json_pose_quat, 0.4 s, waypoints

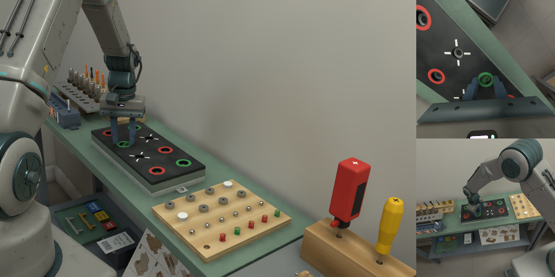R 531 287 60, 0 0 -100, -62 78 0, 34. Base. Camera -146 -526 552, 72 56 -42, 63 -77 6
{"arm": {"position": [0.531, 0.287, 0.060], "rotation": [0.000, -0.330, 0.944, -0.001], "gripper": 0.034}, "base": [0.000, 0.000, 0.000]}

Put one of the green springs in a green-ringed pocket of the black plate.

{"arm": {"position": [0.531, 0.286, 0.059], "rotation": [-0.004, -0.616, 0.788, 0.000]}}
